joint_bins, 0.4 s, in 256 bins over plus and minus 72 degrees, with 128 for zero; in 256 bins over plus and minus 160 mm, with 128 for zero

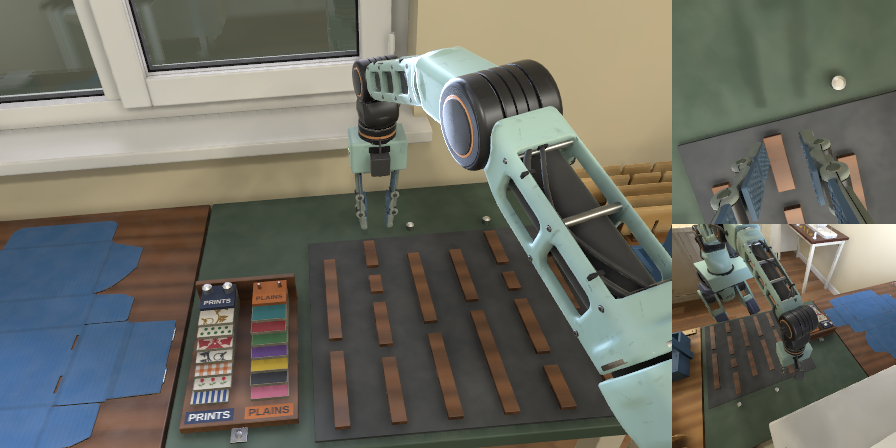R joints 4 63 -4 49 4 66 12, 714 -68 75, 5 -1 -100, -34 -94 -1, 34. Torso joints 302. Camera -15 299 703, 73 -28 -62, -40 -91 -5

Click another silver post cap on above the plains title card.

139 146 128 98 128 142 119 63 128
